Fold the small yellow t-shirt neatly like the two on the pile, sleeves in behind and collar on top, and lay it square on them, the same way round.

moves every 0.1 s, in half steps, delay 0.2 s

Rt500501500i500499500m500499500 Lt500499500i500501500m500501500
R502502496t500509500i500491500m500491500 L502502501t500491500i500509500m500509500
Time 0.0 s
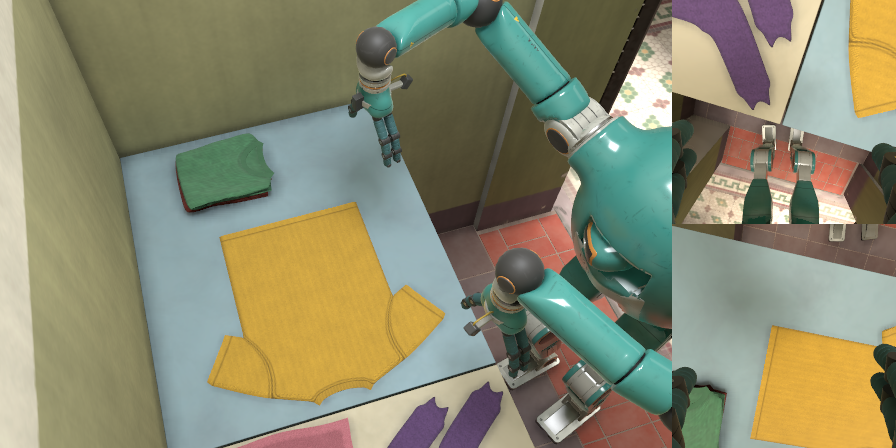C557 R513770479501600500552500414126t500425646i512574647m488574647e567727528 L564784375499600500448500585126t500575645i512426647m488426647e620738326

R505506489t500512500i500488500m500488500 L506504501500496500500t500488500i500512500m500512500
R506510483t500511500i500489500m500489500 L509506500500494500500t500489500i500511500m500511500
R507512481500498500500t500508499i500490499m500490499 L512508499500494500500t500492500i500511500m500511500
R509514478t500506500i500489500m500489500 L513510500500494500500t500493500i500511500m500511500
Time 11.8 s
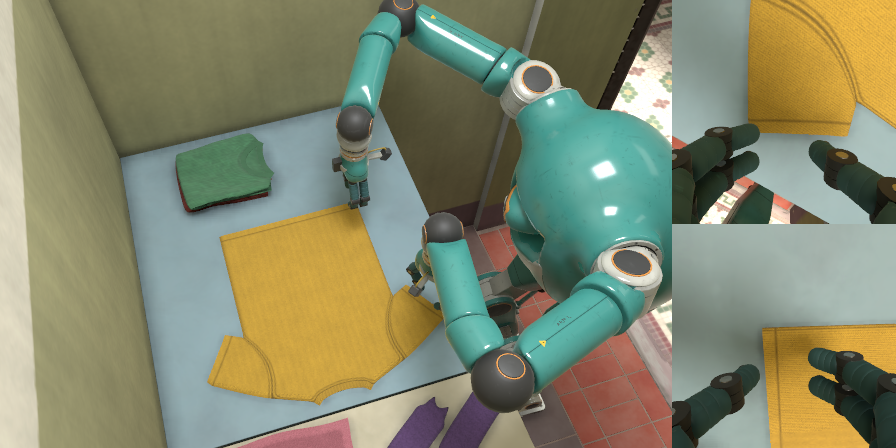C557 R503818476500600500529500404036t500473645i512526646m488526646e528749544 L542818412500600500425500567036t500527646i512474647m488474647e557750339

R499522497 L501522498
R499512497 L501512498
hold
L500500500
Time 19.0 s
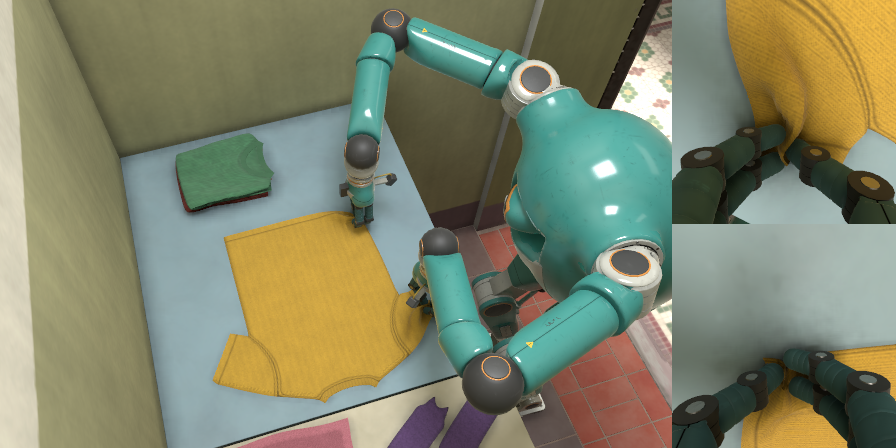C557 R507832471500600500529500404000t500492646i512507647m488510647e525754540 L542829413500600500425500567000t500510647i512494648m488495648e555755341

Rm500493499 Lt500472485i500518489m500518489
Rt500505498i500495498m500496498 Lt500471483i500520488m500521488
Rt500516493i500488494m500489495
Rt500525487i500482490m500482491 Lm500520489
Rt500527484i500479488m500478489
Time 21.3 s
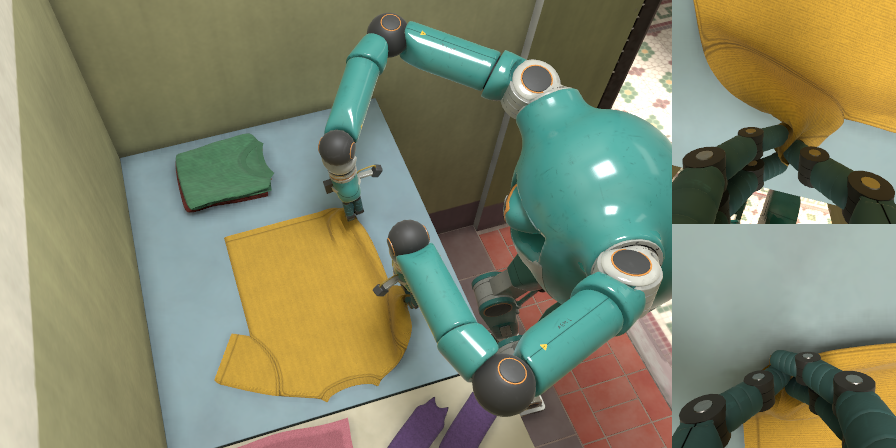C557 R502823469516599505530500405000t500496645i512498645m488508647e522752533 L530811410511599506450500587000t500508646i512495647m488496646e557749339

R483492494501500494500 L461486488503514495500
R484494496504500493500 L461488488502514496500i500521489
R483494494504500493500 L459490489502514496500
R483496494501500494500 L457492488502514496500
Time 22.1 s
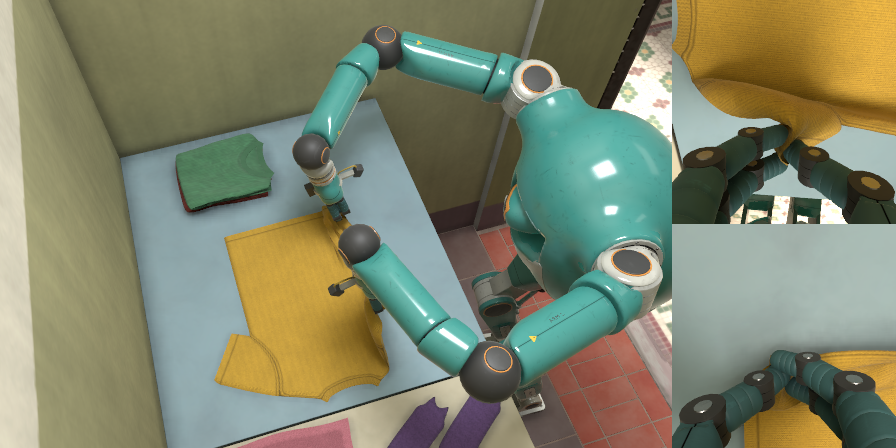C557 R495820467526596508530500404000t500496645i512498645m488508647e519754524 L513805404519598506470500595000t500508646i512495647m488496646e552751346

R484502496503500495500 L458504486500514496500
R487502498503500495500 L470504492502510496500
hold
R500500500500500500500
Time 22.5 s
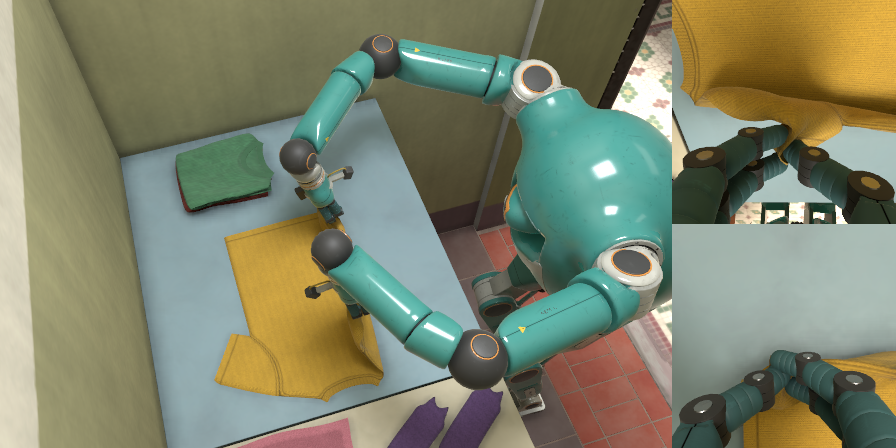C557 R491820466531595510530500404000t500496645i512498645m488508647e518755519 L504806401523597505480500598000t500508646i512495647m488496646e548753351

L500500500
hold
hold
hold
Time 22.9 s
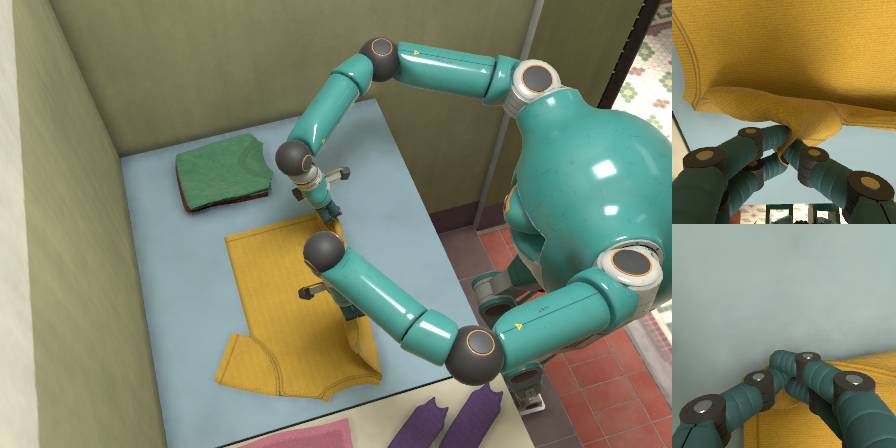C557 R491820466531594510530500405000t500496645i512498645m488508647e518755519 L503806401524597505481500598000t500508646i512495647m488496646e548753352

hold
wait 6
R496500498499500497500 L496502498499502497500
R493500496500500496500 L490504497500506496500
R491502496504500493500 L484508496501510494500
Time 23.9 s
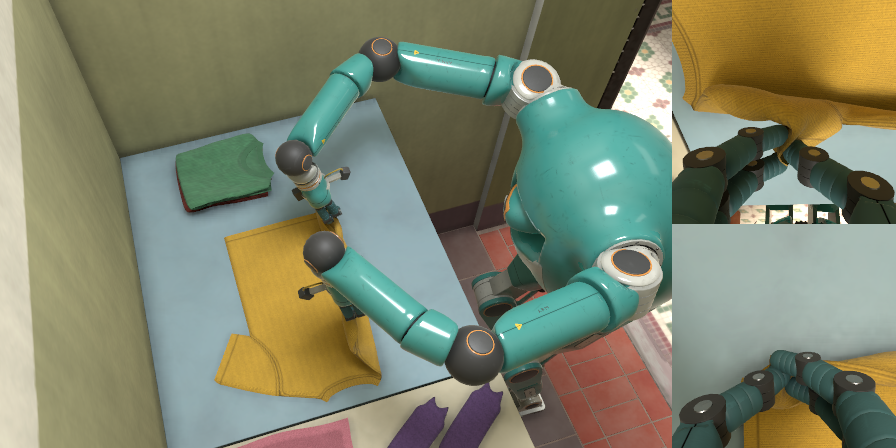C557 R491820466532594510530500405000t500496645i512498645m488508647e518755519 L503806401524597505481500598000t500508645i512495647m488496646e548753352

R488504496504500491500 L480510495500512491500
R485504495503500490500 L480516495500514491500
R485506495503500490500 L479520494500516491500
R485508495503500490500 L479524494501516489500
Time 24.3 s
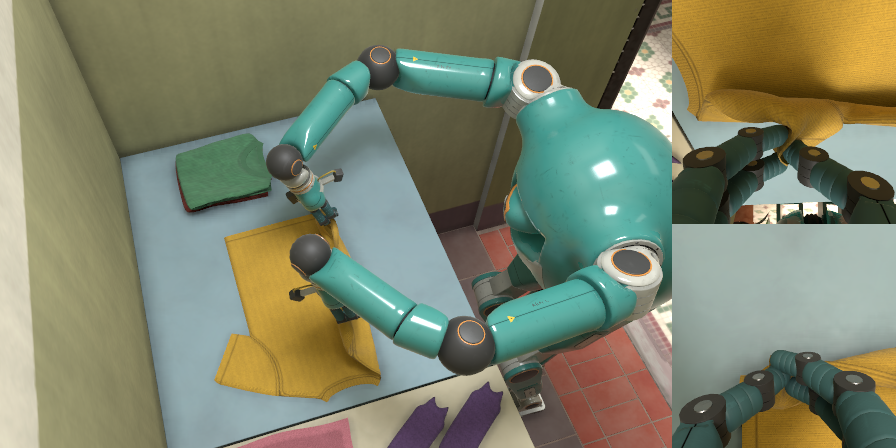C557 R488820465538592512530500404000t500496645i512498645m488508647e516757513 L499808400531595503490500599000t500507645i512495647m488496646e545755358

R485510495504500488500 L479526494501518489500
R485510495504500488500 L480528495500518491500
R485512495505500489500 L482532496500516496500
R487514496504500491500 L485532495499512497500
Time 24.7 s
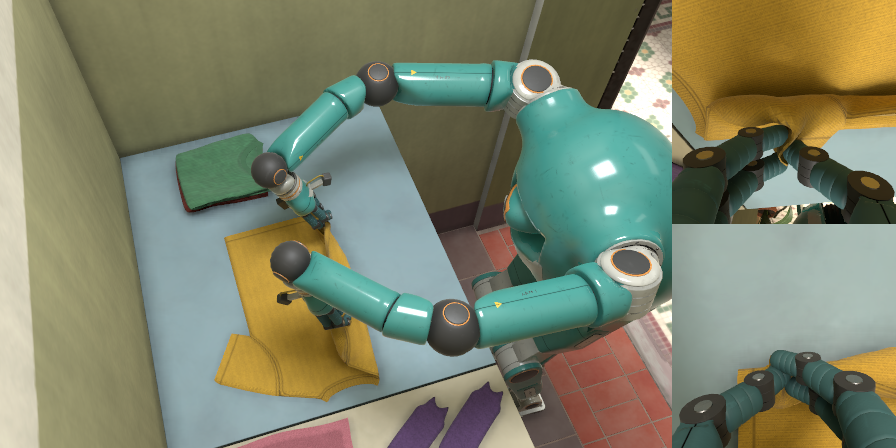C557 R485822464545588514530500404000t500496645i512498645m488508647e516761503 L495814399538592499503500600000t500507645i512495647m488496646e541759369

R489514495502500492500 L487532496499512497500
R492512498501500494500 L490528497499510497500
R494512499503500495500 L494522499500508500500
hold
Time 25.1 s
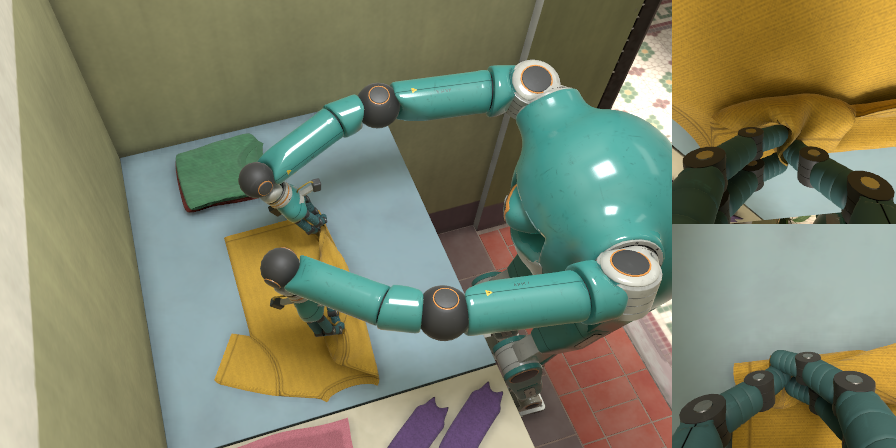C557 R483825463551585515529500404000t500496645i512499645m488508647e516765493 L492821398540591495512500599000t500507645i512495647m488496646e539764376

L500504500
hold
R500500500
hold
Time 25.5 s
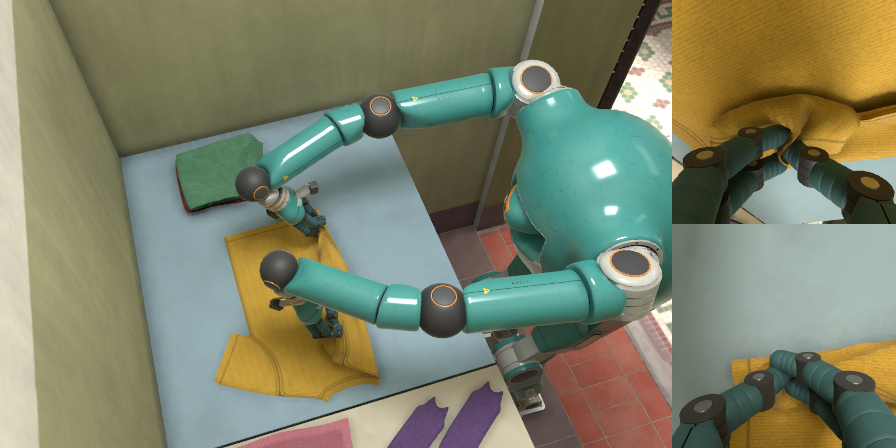C557 R482826463552584516529500404000t500496645i512499645m488508647e517766490 L492822398540592495514500599000t500507645i512495647m488496646e539764377

hold
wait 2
R504500502 L505500503499500497500
R509500504501500498500 L512500504498500495500
R513500506 L519502507499500493500
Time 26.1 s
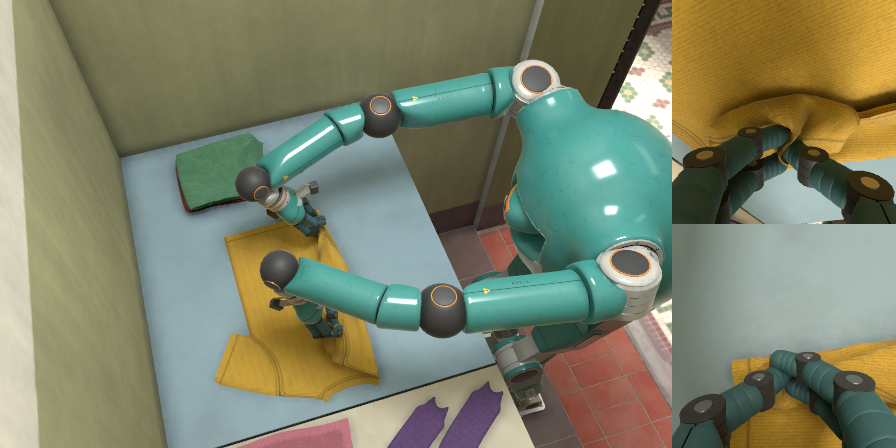C557 R482826463552584516529500404000t500496645i512499645m488508647e517766491 L492822398540592495513500599000t500507645i512495647m488496646e539764377

R514500507500500496500 L523502507500500491500
R517500506 L525502508500500491500
R517500506501500498500 L525502508500500491500e501494489
R513500504501500498500e498486517 L521502506499500493500e499490493
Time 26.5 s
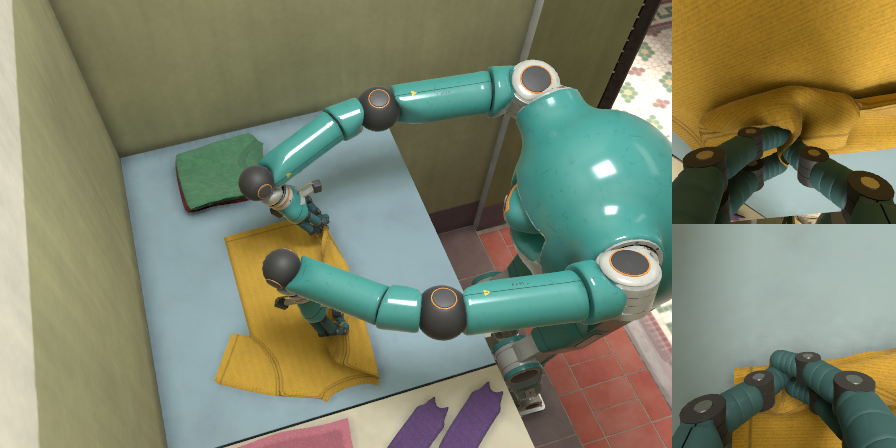C557 R485826465554583516530500404000t500496645i512499645m488508647e516766496 L496822399545589494513500599000t500507645i512495647m488496646e540765375

R509500504e498486508 L515500505498500495500e500494496
R505498503501500498500 L509500504500500496500e503498499
hold
L500500500
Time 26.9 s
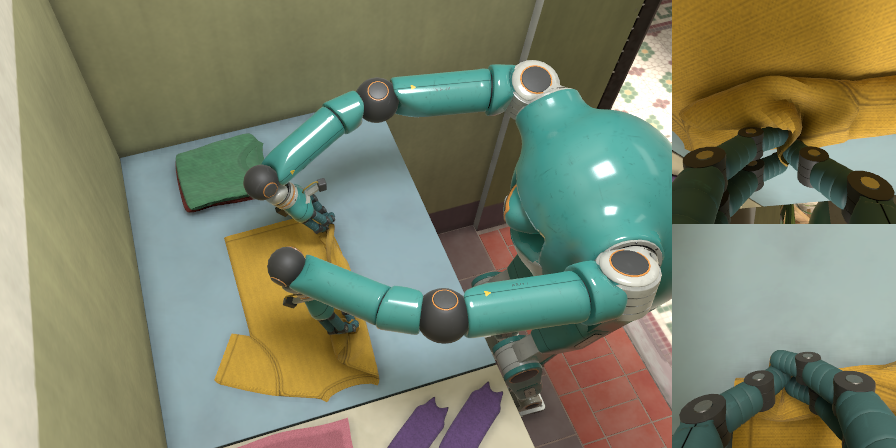C557 R488826466554582517529500404000t500496645i512499645m488508647e516764499 L501823401549587493514500599000t500507645i512495647m488496646e540764374

hold
hold
R502498501499500502500 L504492502501496503500
R504494502497500505500 L508484502499492506500e504478473
R506490501496500507500 L511478501499490506500e511464468
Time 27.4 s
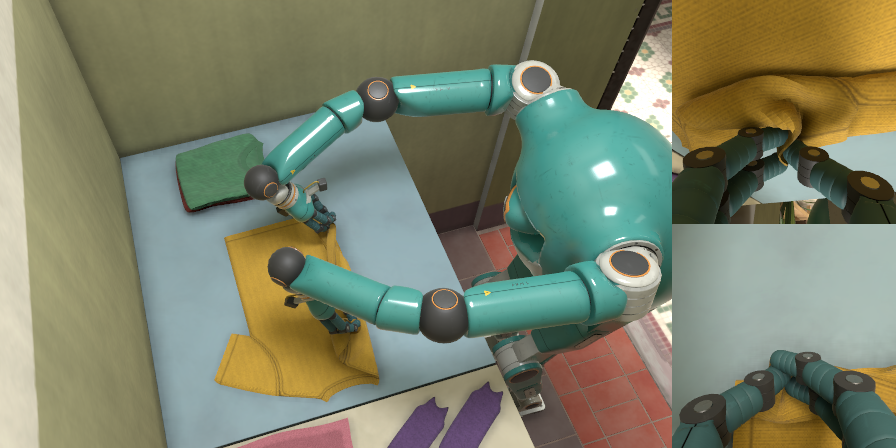C557 R488826466555582517530500404000t500496645i512499645m488508647e516764499 L501823401550587493513500599000t500507645i512495647m488496646e540763373

R508490502498500508500 L514476503500488509500
R508490502498500508500 L516472504500486509500
R510490503497500510500 L518470504502486510500
R512490504496500512500 L521472506501484512500
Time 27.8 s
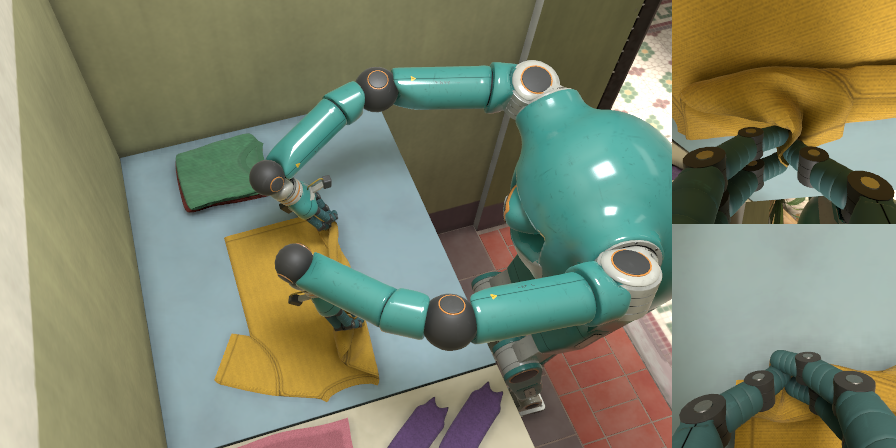C557 R490824466550585516530500404000t500496645i512499645m488508647e516760505 L503818401545589497505501600000t500507645i512495647m488496646e542756365

R513490506496500512500 L525472508500480513500
R513490504495500511500 L525478508500480513500
R515492505495500511500 L528486507500480513500
R515496505496500513500 L531494509498476513500
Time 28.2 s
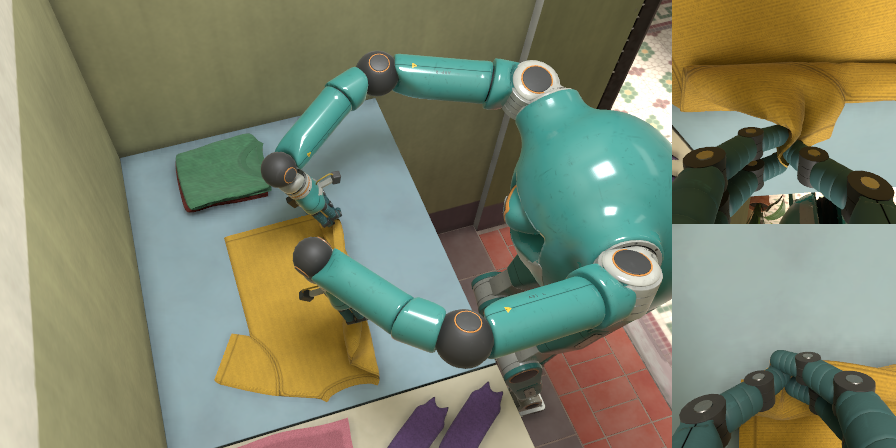C557 R492822467543589514530500405000t500496645i512499645m488508647e517756514 L508812403536593502492501600000t500507645i512495647m488496646e547750355

R518498504495500515500 L535498511496474512500
R518500504495500515500 L537500511496476513500
R517502506496500513500 L537502511496474513500e522490469
R517504506496500513500 L539506511496474512500e521494470
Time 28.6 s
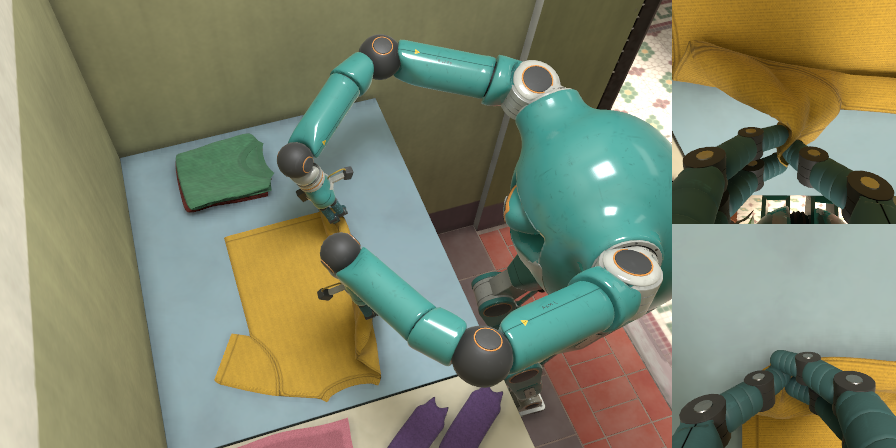C557 R496821468533594510530500405000t500496645i512499645m488508647e519752522 L515811405525597506474501597000t500507645i512495647m488496646e552747346

R518506504495500515500 L541508511495474511500
R518506504495500515500 L541506511495474511500
R519510507496500513500 L540510513495474511500
R517508506496500513500 L539512512496476509500
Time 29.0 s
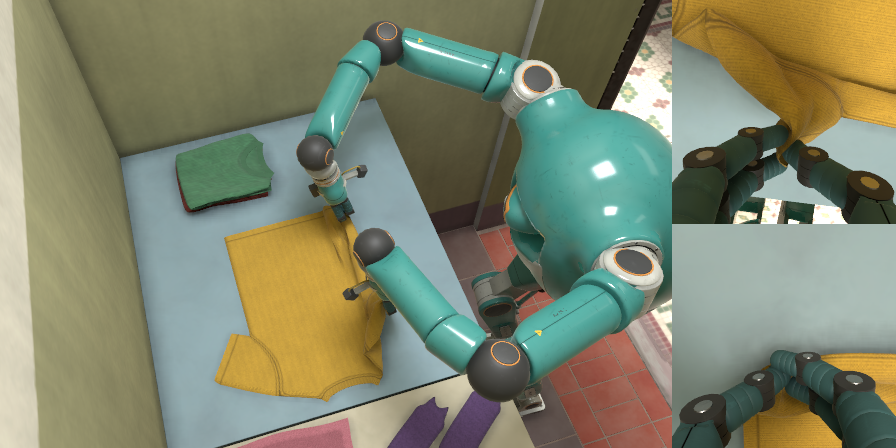C557 R499822469523597507530500405000t500496645i512499645m488508647e521750529 L523812408515599506456501590000t500507645i512495647m488496646e557744341

R517510506496500513500 L539516512496478507500
R515514505496500512500 L537522511495478506500
R515516505496500512500 L535528511495480506500
R513518504496500512500 L533532510496482504500
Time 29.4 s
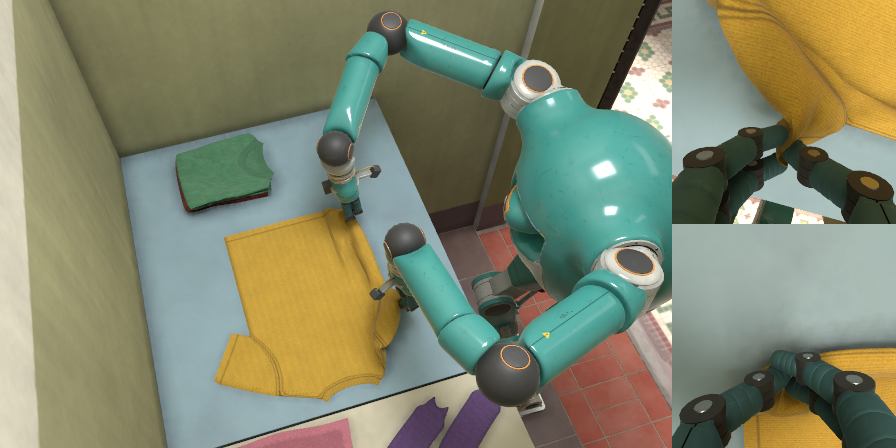C557 R503824470512599504530500405000t500496645i512499645m488508647e523750535 L531815410507600505441500581000t500507645i512495647m488496646e558743340

R513520504497500510500e506498514 L531534509496484504500
R512520504496500507500e507496512 L529532510496486503500e489502508
R510516503496500507500e505500512 L525528508496488503500e491500513
R508512502498500508500 L519522507498490504500
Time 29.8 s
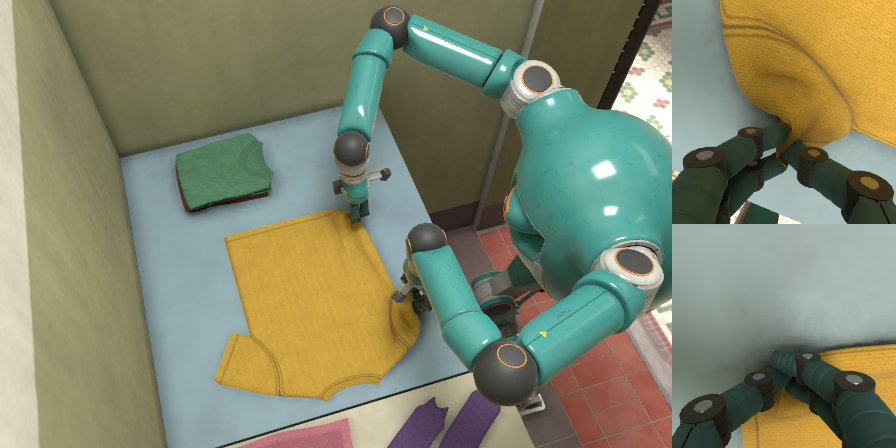C557 R506829471505600502530500405000t500496645i512499645m488508647e525750538 L538822412502600502431500572000t500507645i512495647m488496646e557745341

R510516503500500504500 L518524504497490501500
R504506500498500504500 L511510501
hold
L500500500
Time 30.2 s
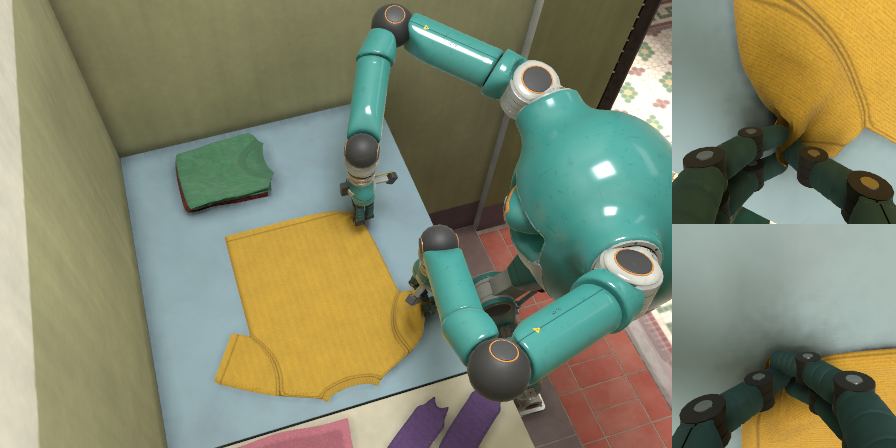C557 R508831471500600500530500405000t500496645i512499645m488508647e525750540 L542827414500600500425500567000t500507645i512495647m488496646e555746343

hold
hold
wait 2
R498500504t500520487i500487492m500482490
R497500505t500504495i500503498m500496496
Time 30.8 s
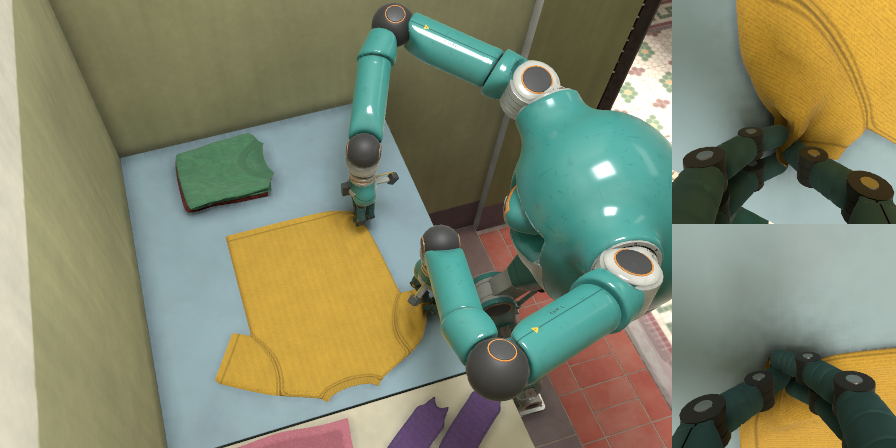C557 R508831471500600500530500405000t500496645i512499645m488508647e526750540 L543827413501600500425500567000t500507645i512495647m488496646e555746343

R497502505t500484500i500520501m500512499
R499502506t500483501i500525501m500517500
R499500506t500477502m500519501
R498500504t500487501m500511501
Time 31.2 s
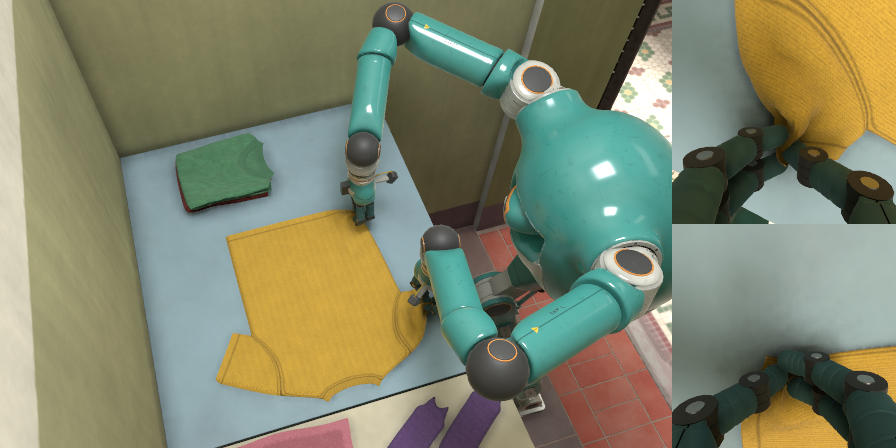C557 R507832472500600500530500405011t500486644i512513646m488516646e526750541 L543827413501600500425500567000t500507645i512495647m488496646e555746343

R498500504m500504500
R498500504
R499502506
R499502506
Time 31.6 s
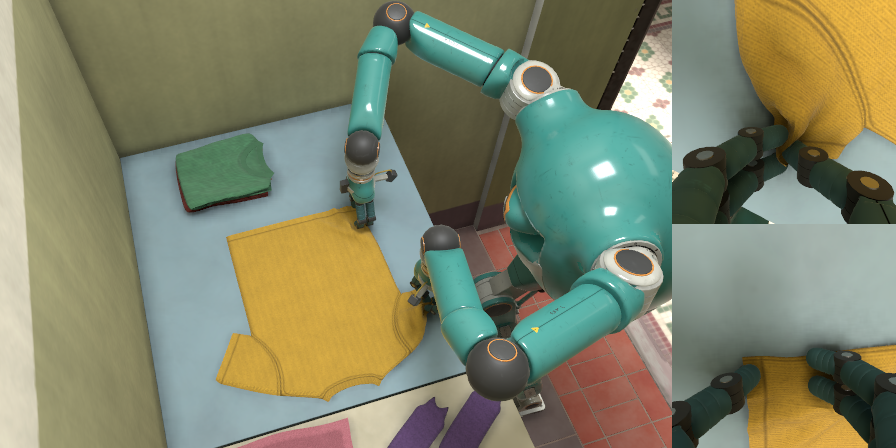C557 R507831473500600500530500405035t500473645i512525646m488525647e526750542 L543827413501600500425500567000t500507645i512495647m488496646e555746343

R497502505
R498500504
R498494504
R499484502
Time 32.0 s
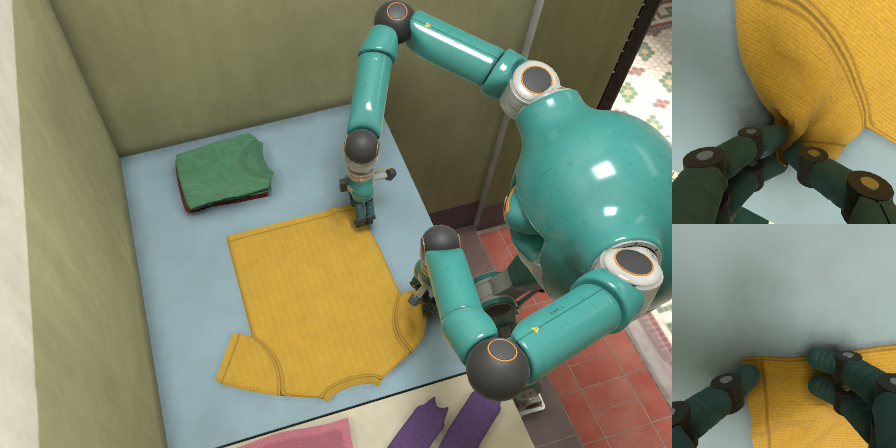C557 R507832474500600500530500405035t500474645i512525646m488525646e527750542 L543827413500600500425500567000t500507645i512495647m488496646e555746343

R500476500
R502474501
R502476501
R500480500501494498500
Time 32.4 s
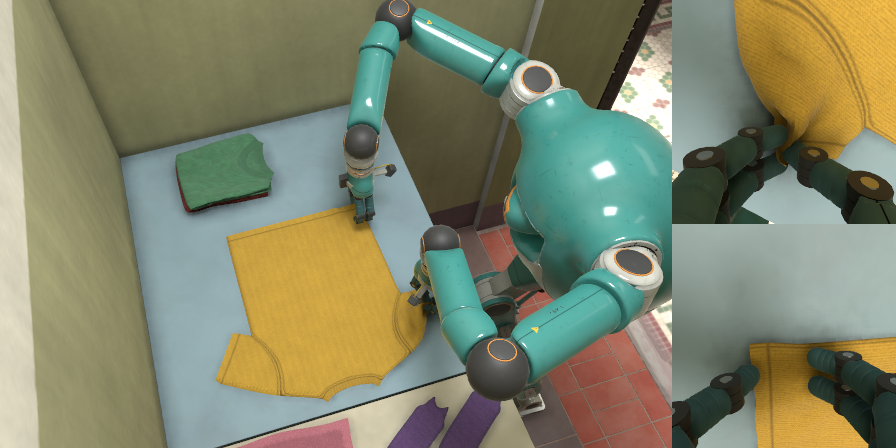C557 R507827475500600500530500405035t500473645i512525646m488525646e528748543 L543827413501600500425500567000t500507645i512495647m488496646e555746343

R500490500503456499500
R500496500502418501500
R500500500500400500500e500500500
R500500500503396499500
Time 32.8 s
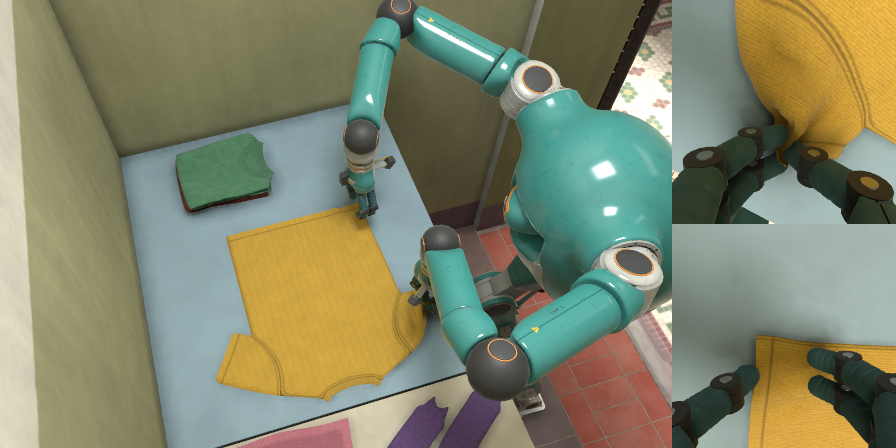C557 R507824475500600500558500419035t500473645i512525646m488525646e528748544 L543827413501600500425500567000t500507645i512495647m488496646e555746343

R500500500503396499500
R500502500503396499500
R500500500500394500500e500502500
R500500500500394500500
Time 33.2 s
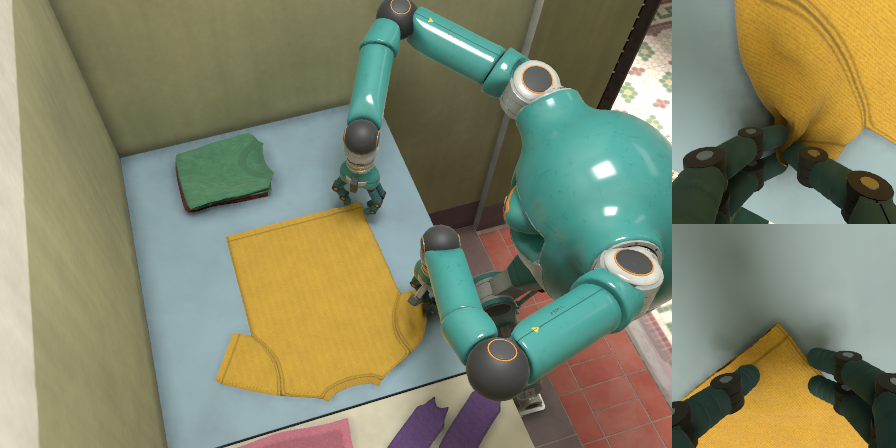C557 R507825475500600500599500483035t500473645i512525646m488525646e528749544 L543827413501600500425500567000t500507645i512495647m488496646e555746343

R500500500502396501500
R500500500503396499500
R500500500503394499500e499498497
R500500500502394501500
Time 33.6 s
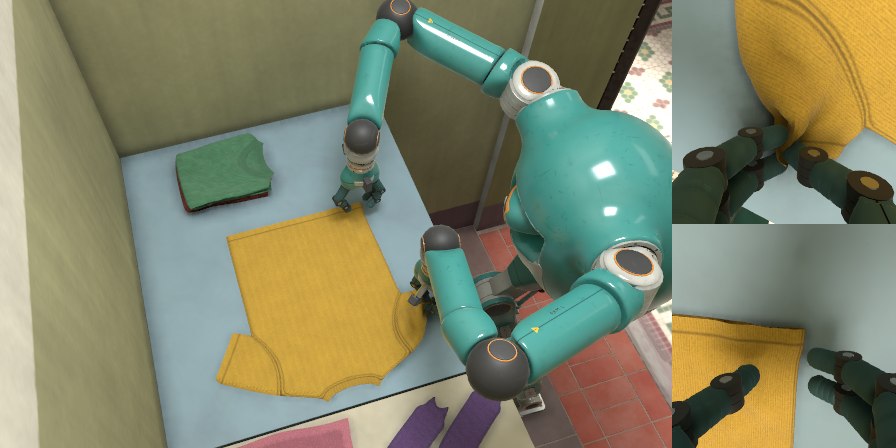C557 R507825475500600500582500558035t500473645i512525646m488525646e528750544 L543827413501600500425500567000t500507645i512495647m488496646e555746343

R500500500502396501500
R500502500503396499500
R498500499501396498500
R500500500501402498500
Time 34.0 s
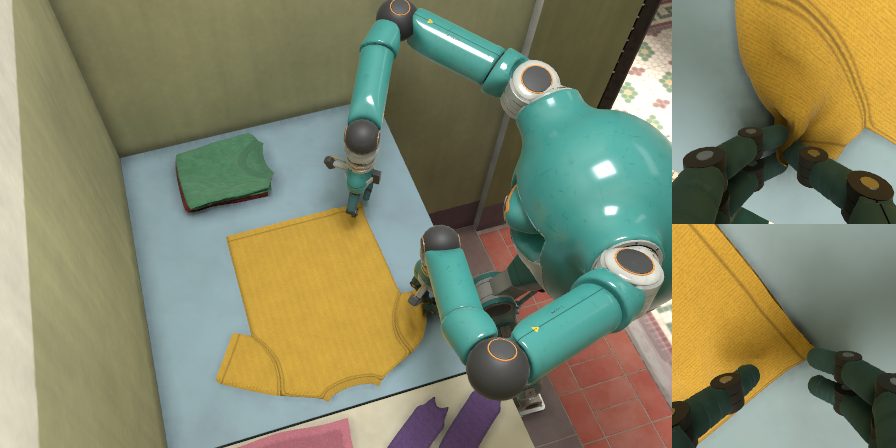C557 R507825475500600500517500599035t500473645i512525646m488525646e528750544 L543827413501600500425500567000t500507645i512495647m488496646e555745343

R502500501500438500500e501494498
hold
hold
R500500500500500500500
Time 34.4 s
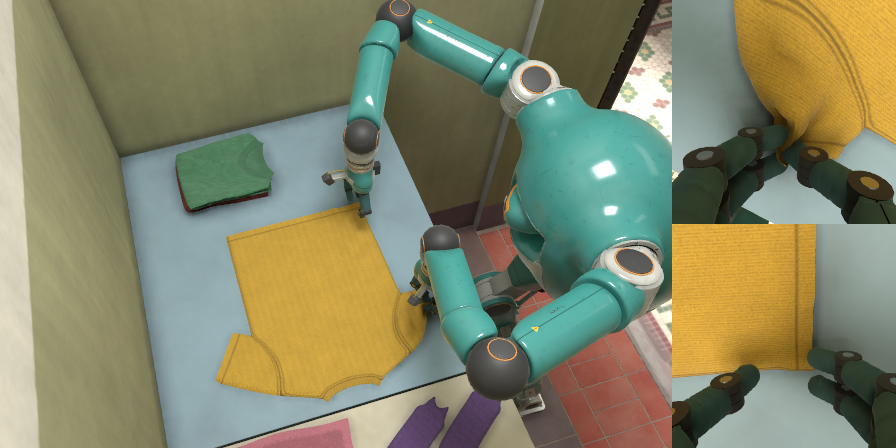C557 R507825475500600500470500595035t500473645i512525646m488525646e528750544 L543827413501600500425500567000t500507645i512495647m488496646e555745343

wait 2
Re500486496
Re502466487
Re503458486 Le499500502
Re505446480
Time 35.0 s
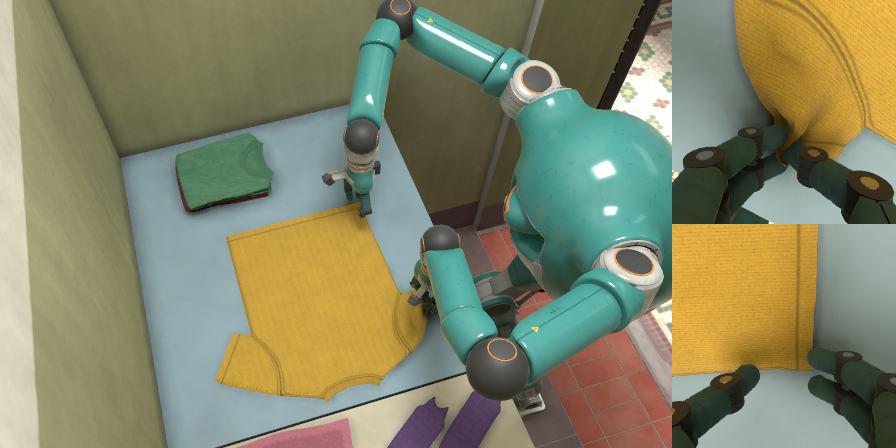C557 R507825475500600500470500595035t500473645i512525646m488525646e528748544 L543827413501600500425500567000t500507645i512495647m488496646e555746343

Re505452480
Re504462482
Re505460480
Re506456474
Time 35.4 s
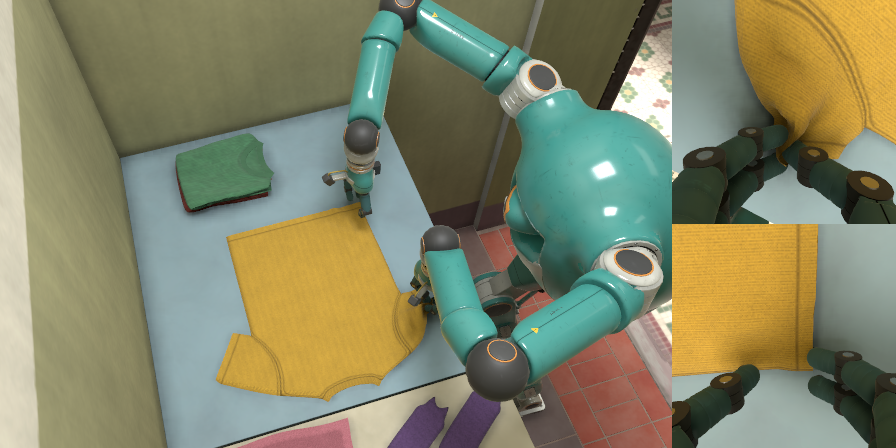C557 R507825475500600500470500595035t500473645i512525646m488525646e529737540 L543827413501600500425500567000t500507645i512495647m488496646e555746343

Re505462476
hold
hold
hold
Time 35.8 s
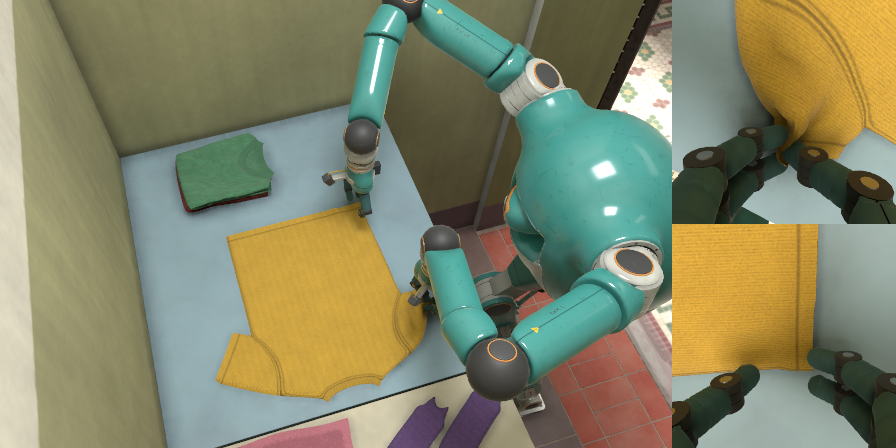C557 R507824474500600499470500596035t500473645i512525646m488525646e530730536 L542827413500600500425500567000t500507645i512495647m488496646e555745343

hold
hold
R500506500
R501512498
R501518498
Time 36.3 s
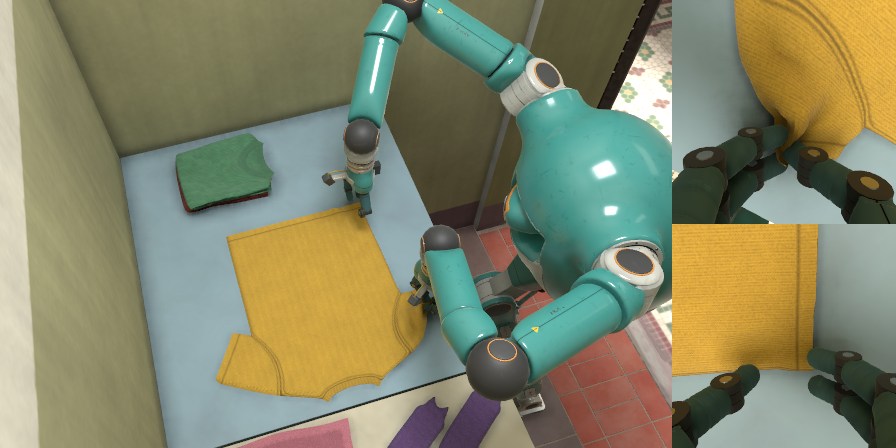C557 R507825475500600499470500596035t500473645i512525646m488525646e530730536 L543827413500600500425500567000t500507645i512495647m488496646e555745343

R501520498
R501522498
R501522498
R501518498
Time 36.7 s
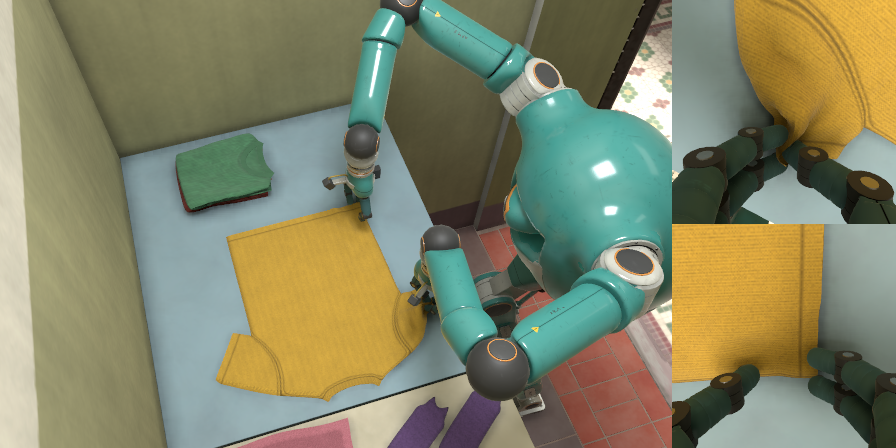C557 R507829474500600500470500596035t500473645i512525646m488525646e529732535 L543827413500600500425500567000t500507645i512495647m488496646e555745343

R499512497
hold
R500504500
hold
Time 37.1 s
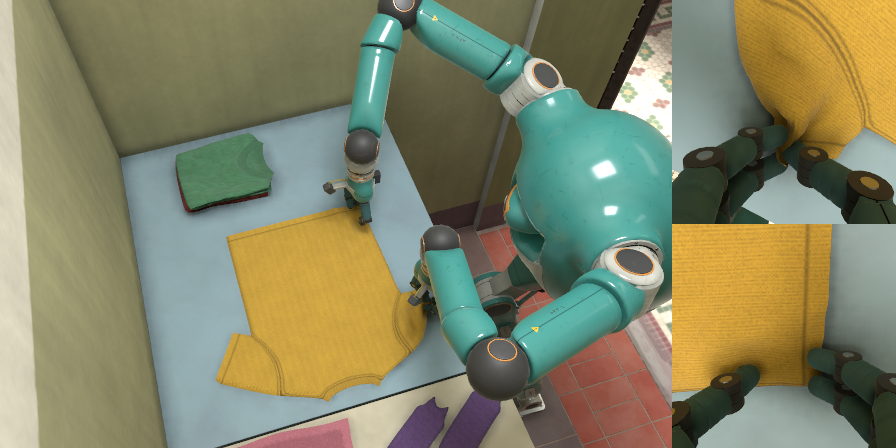C557 R507832474500600499470500596035t500473645i512525646m488525646e528733534 L543827413500600500425500567000t500507645i512495647m488496646e555745343

Ri500501501
Rt500503500i500497500m500496500
R501504498t500504500i500496500
R502504496t500504500i500495500m500496500
R503504495t500504500i500496500m500496500
R503504495t500504500i500496500m500496500
R503504495t500504500i500496500m500496500
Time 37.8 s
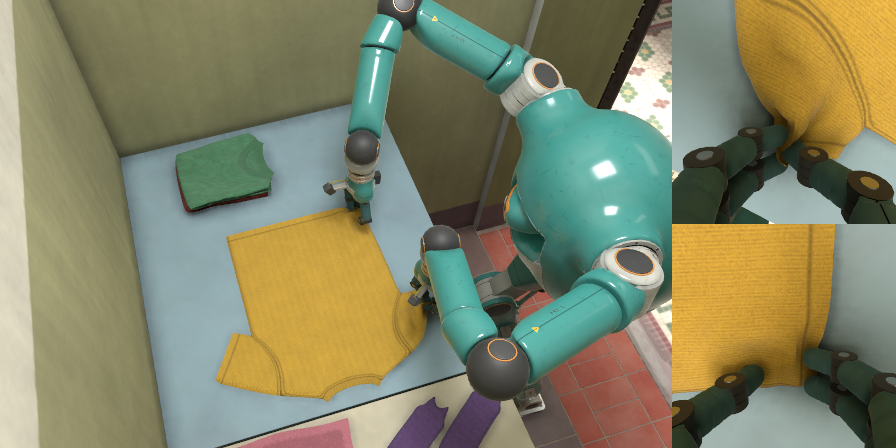C557 R507832473499600499470500596027t500478645i512521646m488521646e528733533 L543827413501600500425500567000t500507645i512495647m488496646e555746343

R502504496t500504500i500496500m500496500
R502504496t500504501i500496501m500496501
R503504495i500496501m500496501
R503504495t500504500i500496500m500496500
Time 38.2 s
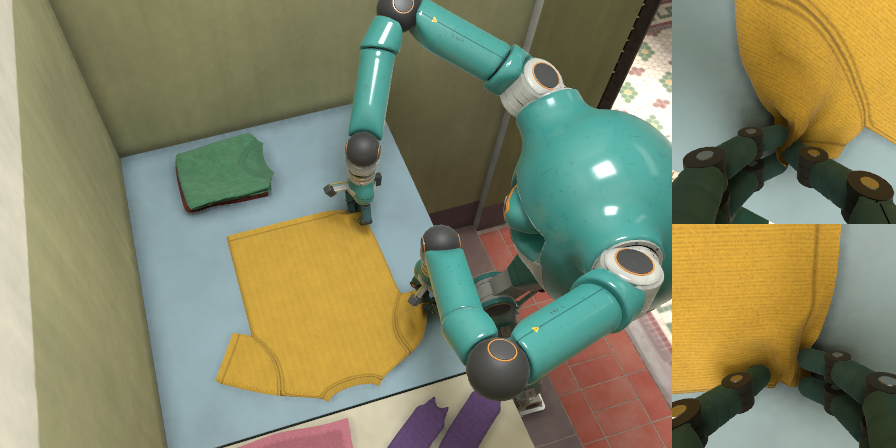C557 R507832472499600499470500596018t500482645i512517646m488517646e527733532 L543827413500600500425500567000t500507645i512495647m488496646e555746343

R503504495t500505500i500495500m500495500
Rt500505500i500495500m500495500
R502504496t500504500i500495500m500495500
Rt500505500i500495500m500495500
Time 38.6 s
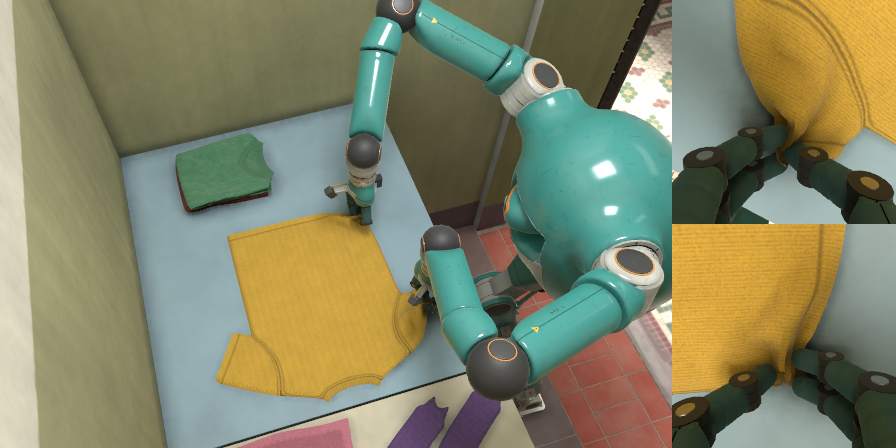C557 R508832471499600500470500596007t500488645i512512647m488512647e527733532 L543827413501600500425500567000t500507645i512495647m488496646e555746343

Rt500505500i500495500m500495500
Rt500505500i500495500m500495500
R502506501t500501500i500494500m500494500
Rt500500499i500493499m500493499
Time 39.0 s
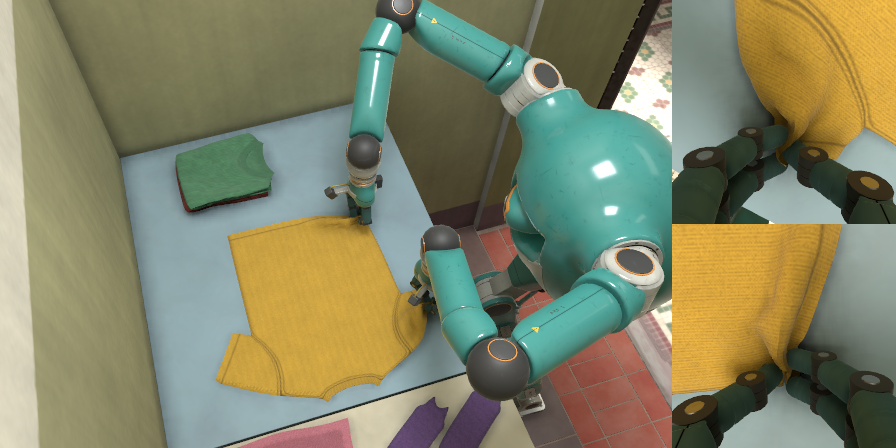C557 R508831470499600499470500596001t500491646i512509647m488508647e527733531 L543827413500600500425500567000t500507645i512495647m488496646e555745343

Ri500498499m500493499
Rt500512495i500491496m500492496
R503506499501500498500t500523489i500484492m500486492
R503500499501510498500t500530483i500478488m500480488e501492494 L500494500500494500500
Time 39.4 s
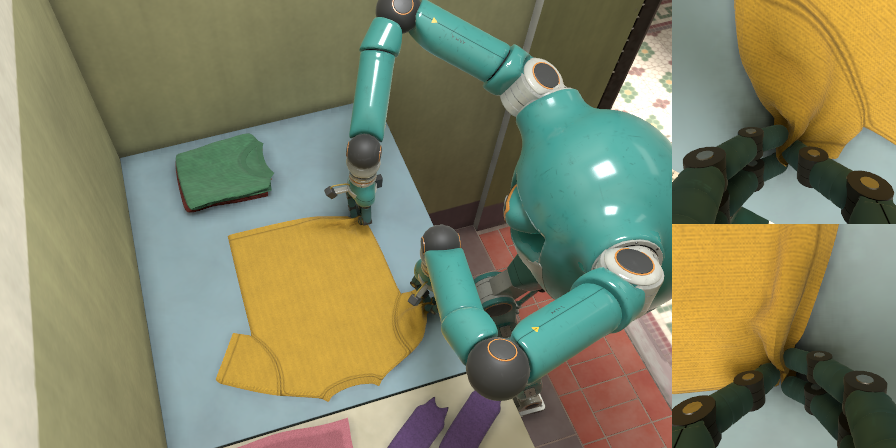C557 R508831471499600499470500596000t500489646i512507647m488505647e527733531 L543827414500600500425500567000t500507645i512495647m488496646e555746343

R500494500500522500500 L498488499502486501500
R500490500498528499500 L496484498502480501500
R500490500496530498500t500527484 L496484498504480502500
R497492501495530497500i500479489 L494486499504480502500
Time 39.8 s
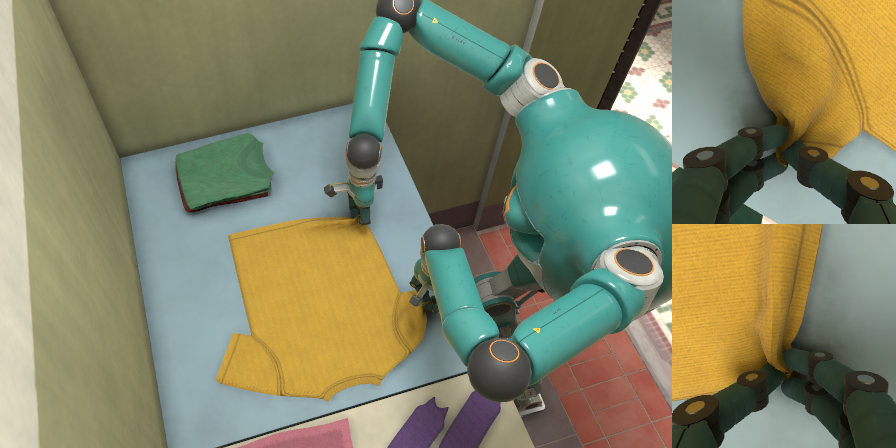C557 R508830470500600499483501599000t500493645i512506647m488503646e527732531 L542825413500600501420499560000t500507645i512495647m488496646e556745342

R497492501493530496500 L494486499506480501500
R497492501493530496500 L492484498508480502500
R496492498493528496500m500483490 L491486496508480502500
R496492498491528496500 L489486495508480502500
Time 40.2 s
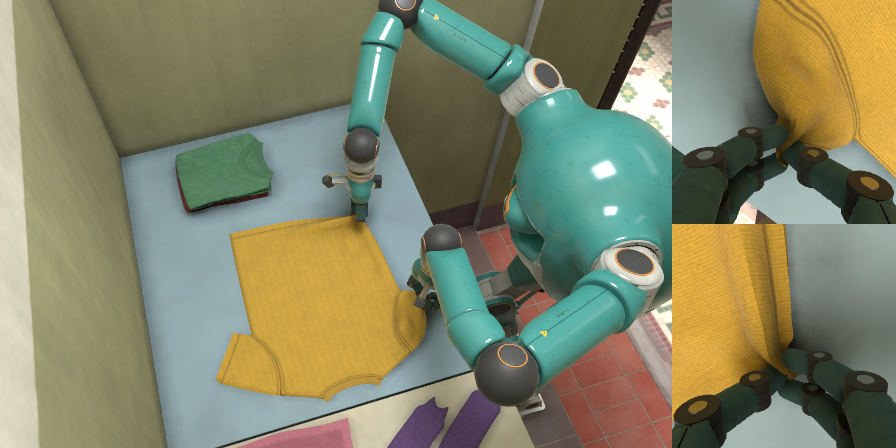C557 R507828470502600495506505600000t500493645i512506647m488502646e529732534 L541822413498600506412496547000t500507645i512495647m488496646e559743339

R496492500492530494500e507496512 L487486494509480500500
R494492499490530493500e507498512 L487486496511482501500
R494492499490528493500e506504514 L485486495513482502500
R493494501490528493500e507504517 L486488493513480502500
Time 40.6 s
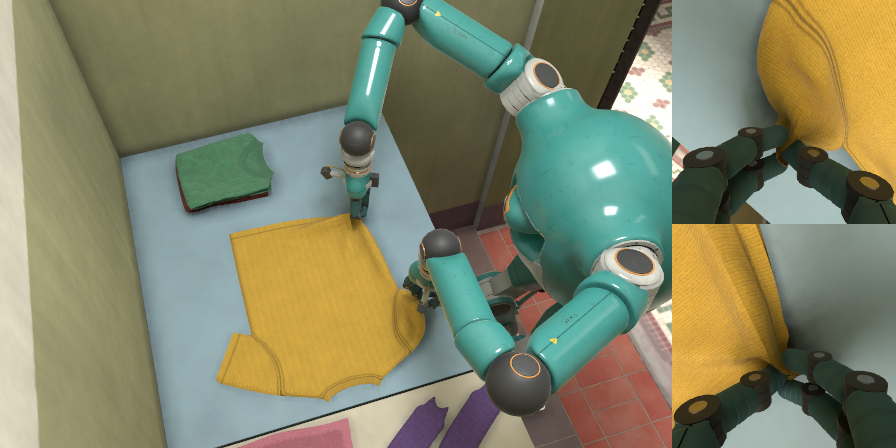C557 R506827470504599488528511595000t500494645i512506647m488502645e530732537 L538818412496599512406492533000t500507645i512495647m488496646e562743335

R494492499488528492500 L483488494513480500500
R494492499489528490500 L481488493513482500500
R492494498490530488500 L481488493513482500500
R492494498488528488500 L479490492513480500500
